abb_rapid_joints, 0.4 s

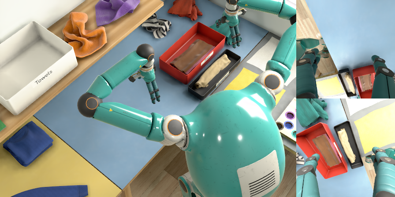R joints 142 90 -93 109 -66 96 46, 462 -288 253, 0 0 -100, -100 -4 0, 126, tips 0 -75 145, 12 74 147, -12 74 147. L joints 141 86 -80 130 -58 93 77, 362 196 253, 1 0 -100, 100 4 1, 126, tips 0 75 145, 12 -74 146, -12 -74 147. Torso joints 364. Base. Camera -556 604 1614, 52 -23 -82, -46 -89 -4
T_ROB_R: MoveAbsJ [141.6,89.8,-92.8,108.6,-65.5,95.9,45.8], vmax, fine, tool0;
T_ROB_R: g_MoveTo 126.1;
T_ROB_R: Set_thumb [0.0,-75.3,145.0];
T_ROB_R: Set_index [11.5,73.7,147.0];
T_ROB_R: Set_middle [-11.5,73.7,147.0];
T_ROB_L: MoveAbsJ [141.3,86.2,-80.5,129.8,-58.3,93.1,77.2], vmax, fine, tool0;
T_ROB_L: g_MoveTo 126.1;
T_ROB_L: Set_thumb [0.0,75.2,145.2];
T_ROB_L: Set_index [11.5,-74.1,146.5];
T_ROB_L: Set_middle [-11.5,-74.1,146.6];
Set_torso [363.7];
Set_base [0.0,0.0,0.0];

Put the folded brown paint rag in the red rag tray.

Stop;
